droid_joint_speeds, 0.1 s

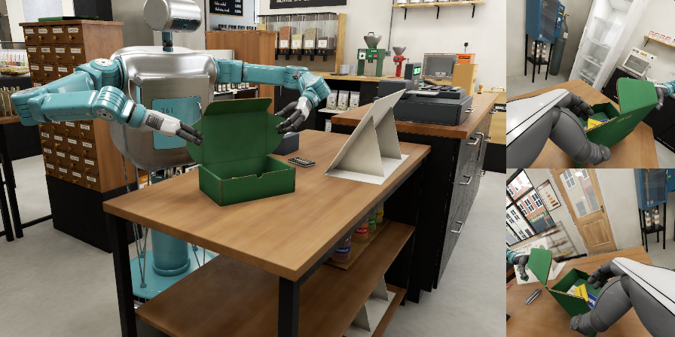R joints 76 59 -64 98 120 -47 30, 532 -154 185, -31 82 -48, 95 28 -14, 65, tips 15 6 124, 21 86 125, 4 85 125. L joints 93 56 -87 88 139 -47 14, 547 152 184, -39 -78 -48, -92 36 15, 63, tips 15 -7 124, 21 -85 125, 4 -85 125. Torso joints 243. Base. Camera 1512 -651 425, -77 57 -30, 59 81 0

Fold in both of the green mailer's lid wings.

[-0.05, 0.37, 0.00, 0.12, 0.05, 0.03, 0.53, 0.34, 0.000, 0.000, 0.000, 0.000, 0.000, 0.000, 0.000, 0.000, 0.000, 0.08, 0.32, -0.10, 0.13, -0.06, 0.04, 0.59, 0.34, 0.000, 0.000, 0.000, 0.000, 0.000, 0.000, 0.000, 0.000, 0.000, 0.000, 0.000, 0.000, 0.00]
